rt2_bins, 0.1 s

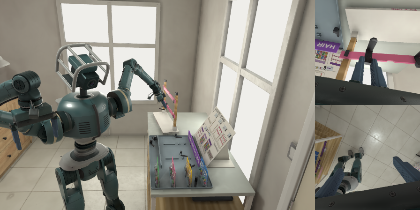R 333 -338 509, 1 0 -100, 0 -100 0, 110. L -43 741 217, 32 36 -88, -72 69 2, 15. Base. Camera 1091 -533 933, -64 67 -38, 71 70 3

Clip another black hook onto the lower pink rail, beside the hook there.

0 128 128 128 128 128 128 0 119 138 128 129 124 137 255 128 128 128
